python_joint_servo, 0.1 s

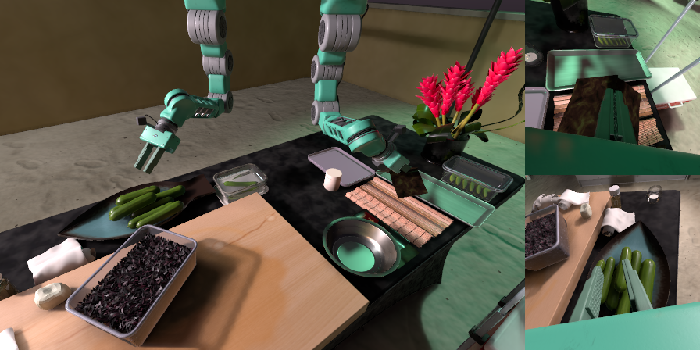R joints -1 -29 20 122 142 74 -2, 481 -289 922, 77 -25 -59, -30 -95 1, 32. L joints 16 -30 40 99 68 140 26, 251 511 908, -36 73 -58, 89 45 1, 1. Torso joints 271. Base. Camera 1035 215 1388, -79 -18 -59, -23 97 1
right.servo_j([-0.023, -0.498, 0.355, 2.136, 2.478, 1.299, -0.038])
right.gripper.move(0.032)
left.servo_j([0.282, -0.528, 0.703, 1.727, 1.186, 2.441, 0.459])
left.gripper.move(0.001)
torso.move(0.271)
base.move(0.000, 0.000, 0.000)

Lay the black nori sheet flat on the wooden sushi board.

right.servo_j([-0.022, -0.499, 0.355, 2.136, 2.481, 1.298, -0.039])
left.servo_j([0.108, -0.537, 0.711, 1.723, 1.154, 2.475, 0.448])
left.gripper.move(0.000)
